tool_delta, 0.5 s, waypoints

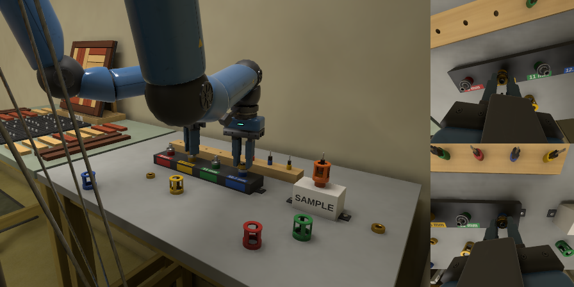R 74 284 746, 0 100 0, 90 0 -43, 23. L -69 284 857, 0 100 0, 48 0 -88, 24. Base. Camera 1203, 0 30 95, 100 0 0

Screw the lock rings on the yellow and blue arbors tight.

R501501505499500627477 L500500505500500626476 B500500500
